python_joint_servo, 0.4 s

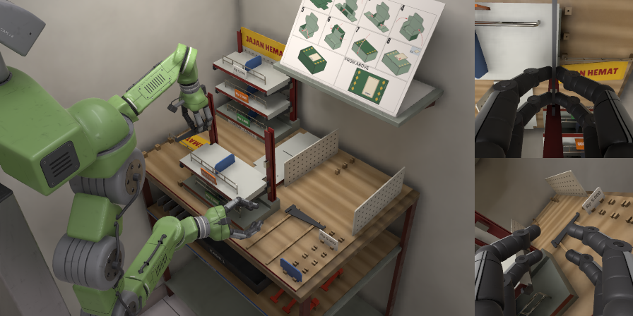R joints -19 -49 38 92 86 53 27, 459 -257 990, 86 -46 -23, -49 -59 -65, 30, tips 18 -23 146, 18 24 146, -18 23 146, -18 -23 147. L joints -15 22 59 28 132 131 44, 621 58 1083, 9 -2 -100, 22 98 0, 0, tips 19 6 146, 18 -7 146, -18 -7 146, -18 7 146. Torso joints 828. Base. Camera -357 -872 2062, 60 48 -64, 58 -81 -6
right.servo_j([-0.326, -0.853, 0.655, 1.614, 1.501, 0.933, 0.473])
right.gripper.move(0.030)
right.move_thumb(0.018, -0.023, 0.146)
right.move_index(0.018, 0.024, 0.146)
right.move_middle(-0.018, 0.023, 0.146)
right.move_ring(-0.018, -0.023, 0.147)
left.servo_j([-0.254, 0.380, 1.035, 0.489, 2.310, 2.279, 0.773])
left.gripper.move(0.000)
left.move_thumb(0.019, 0.006, 0.146)
left.move_index(0.018, -0.007, 0.146)
left.move_middle(-0.018, -0.007, 0.146)
left.move_ring(-0.018, 0.007, 0.146)
torso.move(0.828)
base.move(0.000, 0.000, 0.000)

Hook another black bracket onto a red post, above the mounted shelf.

right.servo_j([-0.320, -0.849, 0.710, 1.606, 1.565, 0.927, 0.346])
right.gripper.move(0.023)
right.move_thumb(0.018, -0.019, 0.146)
right.move_index(0.018, 0.019, 0.146)
right.move_middle(-0.018, 0.019, 0.146)
right.move_ring(-0.018, -0.018, 0.147)
left.servo_j([-0.252, 0.387, 1.025, 0.485, 2.313, 2.274, 0.774])
left.move_thumb(0.019, 0.003, 0.144)
left.move_index(0.018, -0.002, 0.144)
left.move_middle(-0.018, -0.002, 0.144)
left.move_ring(-0.018, 0.002, 0.144)
